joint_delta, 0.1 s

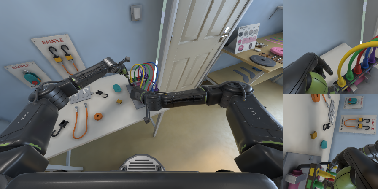R joints 77 26 -101 116 13 -61 21, 493 15 924, 73 -19 -66, 24 97 0, 16, tips 15 25 124, 15 69 125, 6 43 74, -10 40 66, -21 39 59. L joints 73 28 -76 69 52 -50 66, 683 110 925, 10 -38 -92, -98 -19 -3, 14, tips 15 -27 124, 15 -68 125, 6 -44 74, -10 -41 66, -21 -39 60. Torso joints 429. Base. Head 0 50. Camera 102 1 1393, 64 0 -77, 0 -100 0

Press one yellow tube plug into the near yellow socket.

R539575526548588520496501t500499500i500500500m500500500r500500500l500500500 L498532505542501489505499t500500500i499499500m500500500r500500500l500500500 B500500500
